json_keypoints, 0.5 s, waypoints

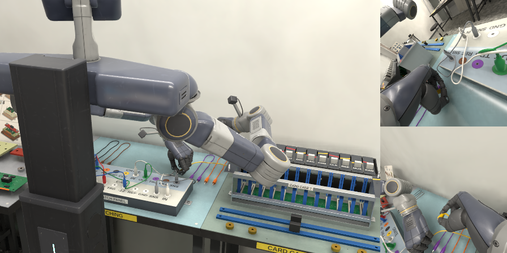R 529 -170 148, -30 73 -61, 93 36 -2, 0, tips 14 37 124, 17 56 125, 6 45 63, -10 43 56, -22 42 51. L 439 -102 21, -1 -10 -99, 51 86 -9, 0, tips 18 -38 105, 19 -52 107, 6 -44 67, -10 -42 60, -21 -41 54. Base. Camera -829 -551 787, 88 28 -39, 31 -95 1
{"right": {"points": [564.2, -257.7, 222.0, 519.3, -173.4, 148.6, 537.9, -166.2, 148.3], "thumb": [14.3, 36.6, 123.9], "index": [16.6, 56.2, 125.4], "middle": [6.2, 44.8, 63.1], "ring": [-10.5, 42.6, 55.8], "little": [-21.8, 42.1, 50.8]}, "left": {"points": [439.7, -89.9, 140.7, 443.7, -93.3, 20.4, 433.6, -110.5, 22.2], "thumb": [17.9, -37.7, 105.5], "index": [19.2, -51.6, 107.1], "middle": [6.4, -43.7, 67.1], "ring": [-9.6, -41.6, 59.6], "little": [-21.5, -40.5, 54.1]}, "base": [0.0, 0.0, 0.000]}

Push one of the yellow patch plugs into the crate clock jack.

{"right": {"points": [491.6, -139.1, 272.9, 452.4, -81.9, 174.4, 470.7, -73.6, 174.0], "thumb": [18.3, 64.7, 111.7], "index": [21.4, 27.9, 110.9], "middle": [6.2, 44.7, 62.9], "ring": [-10.6, 42.4, 55.9], "little": [-21.5, 41.8, 51.3]}, "left": {"points": [423.5, 36.7, 177.6, 459.0, 20.1, 63.7, 446.3, 4.6, 63.8], "thumb": [17.9, -43.9, 102.9], "index": [20.3, -44.3, 103.7], "middle": [6.4, -44.8, 65.0], "ring": [-9.7, -42.6, 57.5], "little": [-21.5, -41.5, 52.1]}, "base": [-0.1, 0.0, 0.000]}
